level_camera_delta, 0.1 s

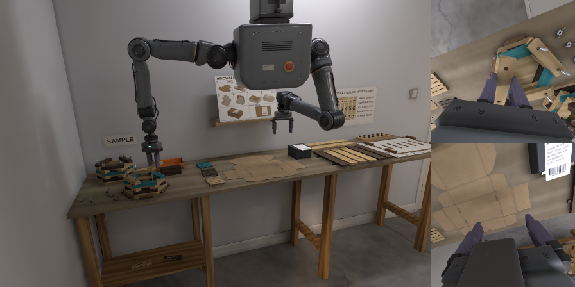R 395 390 1561, 0 100 0, 99 0 15, 94. L -342 468 1274, 0 100 0, -97 0 25, 29. Base. Camera 620, -1 28 96, 100 5 0

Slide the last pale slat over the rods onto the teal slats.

R500500500 L500501500502500499491 B500500500
